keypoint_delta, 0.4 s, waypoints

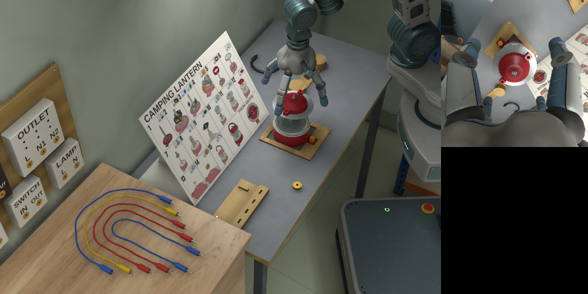R 172 1194 1334, 0 100 0, -85 0 52, 160, tips 0 -92 158, 94 0 158, 0 92 158, -93 0 157. Base. Camera 1370, -2 73 68, 100 3 0

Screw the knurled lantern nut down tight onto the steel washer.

R500484465498499543503499455t500516500i484500500m500485500r517500500 B500500500
